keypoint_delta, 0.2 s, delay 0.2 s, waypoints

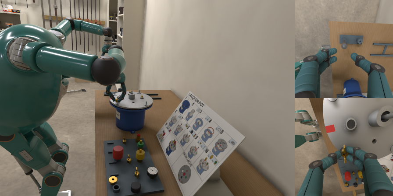R -125 370 892, 5 100 0, 99 -5 11, 8, tips 0 -14 145, 12 12 147, -12 11 147. L -277 312 1424, 1 100 0, 97 -1 24, 34, tips 0 26 145, 12 -25 147, -12 -25 146. Base. Camera 561, 3 37 93, 100 -9 0

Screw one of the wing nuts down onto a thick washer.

R500508503509499505491500487t500507498i500494498m500494498 L499500500496501500505501502t500500500i500500499m500500500 B501500500
